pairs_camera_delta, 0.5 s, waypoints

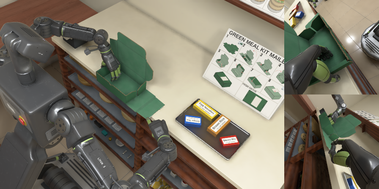R 67 167 1471, 8 8 99, -43 -90 11, 0, tips 33 78 94, 29 110 121, 5 40 64, -10 37 59, -22 38 55. L -187 -112 1673, -20 51 84, -68 -69 25, 66, tips 15 -6 125, 21 -87 126, 4 -88 125, -12 -88 122, -27 -88 109. Base. Camera 2084, 5 -65 -76

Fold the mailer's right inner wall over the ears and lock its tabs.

R: position x=-1 y=+16 z=+29 rotation rx=-0.2 ry=+0.0 rz=+0.0 index index_x=+1 index_y=+0 index_z=+0 middle middle_x=+0 middle_y=+0 middle_z=+0 ring ring_x=+0 ring_y=+0 ring_z=+0 little little_x=+0 little_y=+0 little_z=+0 | L: position x=-5 y=+5 z=+10 rotation rx=+1.2 ry=-1.2 rz=+1.2 grip=+1 thumb thumb_x=+0 thumb_y=+0 thumb_z=-1 index index_x=+0 index_y=+0 index_z=+1 middle middle_x=-1 middle_y=-1 middle_z=+0 ring ring_x=+0 ring_y=+0 ring_z=+0 little little_x=+0 little_y=-1 little_z=-1 | base forward=+0 left=+0 turn_left=+0.0
